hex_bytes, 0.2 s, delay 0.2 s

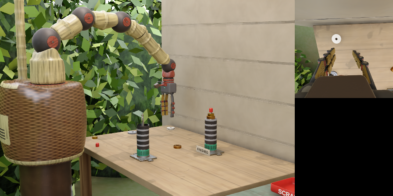R 117 470 2468, -1 100 -1, 53 -1 -85, 63. Base. Camera 581, 0 15 99, 100 1 0

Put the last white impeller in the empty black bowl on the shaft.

89577B8F4800800800851800800800
